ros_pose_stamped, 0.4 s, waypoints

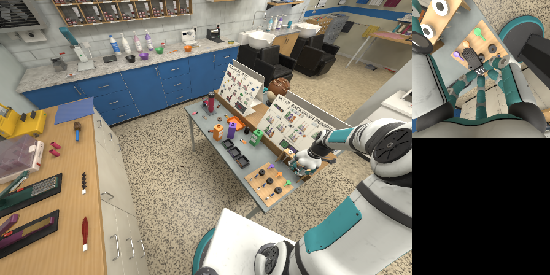R 533 -74 225, 0 0 -100, -75 66 0, 93, tips 0 -119 127, 17 -3 143, 13 18 146, -14 18 146, -17 -4 143. Base. Head 25 50. Camera 11 228 903, 58 27 -77, 42 -91 0
pose: {position: {x: 0.5329, y: -0.0741, z: 0.2249}, orientation: {x: 0.412, y: -0.911, z: 0.001, w: 0.001}}
gripper: {position: 0.0929}
thumb: {thumb_x: 0.0000, thumb_y: -0.1186, thumb_z: 0.1271}
index: {index_x: 0.0175, index_y: -0.0035, index_z: 0.1432}
middle: {middle_x: 0.0128, middle_y: 0.0181, middle_z: 0.1465}
ring: {ring_x: -0.0136, ring_y: 0.0181, ring_z: 0.1463}
little: {little_x: -0.0173, little_y: -0.0038, little_z: 0.1429}
base: {forward: 0.0000, left: 0.0000, turn_left: 0.000}
head: {pan: 0.438, tilt: 0.873}

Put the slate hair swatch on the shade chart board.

pose: {position: {x: 0.5330, y: -0.0808, z: 0.2244}, orientation: {x: 0.416, y: -0.909, z: -0.001, w: 0.004}}
gripper: {position: 0.0933}
thumb: {thumb_x: 0.0000, thumb_y: -0.1186, thumb_z: 0.1274}
index: {index_x: 0.0049, index_y: -0.0021, index_z: 0.1361}
middle: {middle_x: 0.0129, middle_y: 0.0181, middle_z: 0.1464}
ring: {ring_x: -0.0135, ring_y: 0.0178, ring_z: 0.1462}
little: {little_x: -0.0045, little_y: -0.0035, little_z: 0.1361}
base: {forward: 0.0174, left: -0.0930, turn_left: -0.003}
head: {pan: 0.437, tilt: 0.873}
